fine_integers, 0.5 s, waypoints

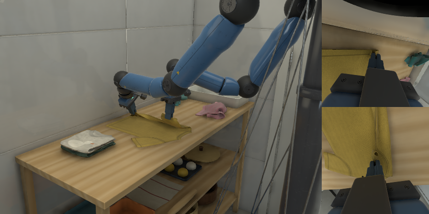R 465 95 62, 3 9 -100, 18 -98 -9, 5. L 690 122 36, 26 -47 -84, 16 -84 52, 3. Base. Camera -431 1030 526, 68 -67 -31, -70 -72 2
46451,9458,6204,-30384,-2685,-597,463,68970,12226,3553,25777,3053,2876,308,0,0,0

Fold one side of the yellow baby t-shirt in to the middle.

46072,11221,4704,-31276,-2868,-600,645,68966,12509,3153,24645,3059,2868,0,16,56,-3
